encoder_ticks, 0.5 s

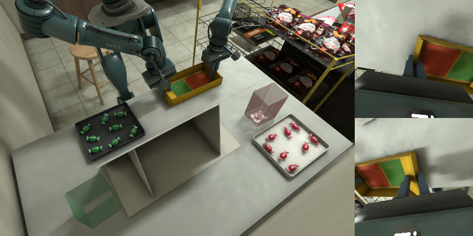R joints 81 29 -106 89 88 -58 63, 474 -81 40, 2 21 -98, -6 -98 -21, 21. L joints 69 32 -91 84 -107 77 51, 490 151 24, 0 0 -100, -6 -100 0, 6. Torso joints 428. Base. Camera 971 -383 652, -48 35 -81, 58 82 1
2967,2380,838,3061,3044,1388,2770,21,2836,2412,1015,3008,831,2922,2628,6,428,0,0,2048

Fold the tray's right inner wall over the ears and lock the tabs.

2971,2361,828,3050,3033,1369,2785,21,2830,2410,1012,3003,830,2915,2628,5,427,0,0,2048
